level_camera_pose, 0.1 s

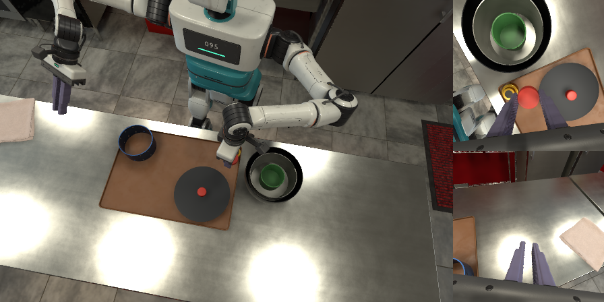R -518 735 431, -38 75 -54, -82 0 57, 14. L 42 787 288, 0 100 -1, -43 -1 -90, 44. Camera 1883, 3 93 37, 100 -3 0
R371684358462575446418500557014 L511697322500600499457499410044

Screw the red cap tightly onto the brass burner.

L513697332500600501463501407033
